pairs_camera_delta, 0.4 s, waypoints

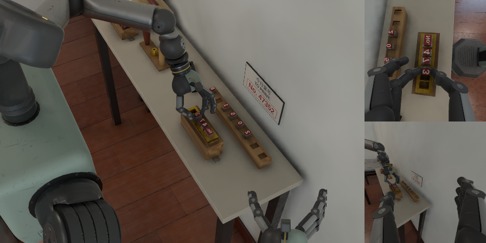R 226 169 955, 21 -71 67, 96 2 -29, 126, tips 0 -75 145, 23 74 147, 0 74 147, -23 74 147. L 47 -27 1404, 32 84 44, -87 45 -22, 17, tips 0 20 145, 23 -42 147, 0 -15 147, -23 -42 147. Base. Camera 1989, -1 -64 -77

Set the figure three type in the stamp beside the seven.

R: position x=+2 y=+1 z=+0 rotation rx=+0.0 ry=+0.0 rz=+0.0 | L: position x=+6 y=+7 z=+3 rotation rx=+5.1 ry=-6.5 rz=+6.5 grip=-13 thumb thumb_x=+0 thumb_y=+0 thumb_z=-1 index index_x=+0 index_y=+0 index_z=+0 middle middle_x=+0 middle_y=+7 middle_z=-1 ring ring_x=+0 ring_y=+0 ring_z=+0 | base forward=+0 left=+0 turn_left=+0.0
